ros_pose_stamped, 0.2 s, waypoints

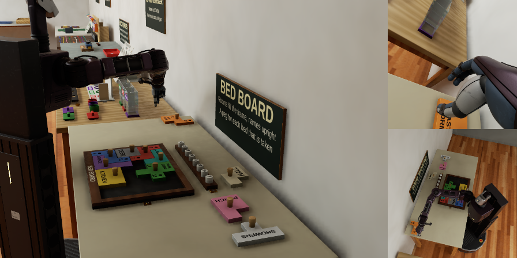R 609 -150 91, -1 1 -100, 88 48 0, 43, tips 13 11 104, 20 67 105, 5 67 105, -8 34 55, -18 33 50. Base. Camera -1120 -1296 641, 84 45 -32, 47 -88 0
pose: {position: {x: 0.6093, y: -0.1499, z: 0.0909}, orientation: {x: -0.510, y: -0.860, z: -0.001, w: 0.006}}
gripper: {position: 0.0434}
thumb: {thumb_x: 0.0127, thumb_y: 0.0112, thumb_z: 0.1044}
index: {index_x: 0.0199, index_y: 0.0671, index_z: 0.1049}
middle: {middle_x: 0.0047, middle_y: 0.0672, middle_z: 0.1051}
ring: {ring_x: -0.0081, ring_y: 0.0338, ring_z: 0.0553}
little: {little_x: -0.0177, little_y: 0.0330, little_z: 0.0497}
base: {forward: 0.0000, left: 0.0000, turn_left: 0.000}

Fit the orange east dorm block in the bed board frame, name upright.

pose: {position: {x: 0.6263, y: -0.2033, z: 0.0901}, orientation: {x: -0.494, y: -0.870, z: 0.008, w: 0.005}}
gripper: {position: 0.0447}
thumb: {thumb_x: 0.0132, thumb_y: 0.0107, thumb_z: 0.1041}
index: {index_x: 0.0200, index_y: 0.0671, index_z: 0.1049}
middle: {middle_x: 0.0048, middle_y: 0.0671, middle_z: 0.1052}
ring: {ring_x: -0.0081, ring_y: 0.0338, ring_z: 0.0548}
little: {little_x: -0.0177, little_y: 0.0331, little_z: 0.0487}
base: {forward: 0.0004, left: 0.0003, turn_left: 0.001}
